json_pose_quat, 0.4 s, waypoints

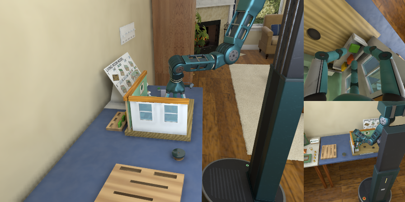R 429 185 120, 4 22 -98, -8 97 21, 45, tips 0 -31 152, 31 18 156, -22 12 154. Base. Camera 335 1107 631, 19 -87 -44, -98 -19 -5
{"arm": {"position": [0.429, 0.185, 0.120], "rotation": [0.025, -0.036, 0.993, 0.107], "gripper": 0.045, "thumb": [0.000, -0.031, 0.152], "index": [0.031, 0.018, 0.156], "middle": [-0.022, 0.012, 0.154]}, "base": [0.000, 0.000, 0.000]}

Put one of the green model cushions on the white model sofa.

{"arm": {"position": [0.436, 0.183, 0.119], "rotation": [0.025, -0.025, 0.994, 0.107], "gripper": 0.048, "index": [0.034, 0.020, 0.154], "middle": [-0.024, 0.013, 0.153]}}
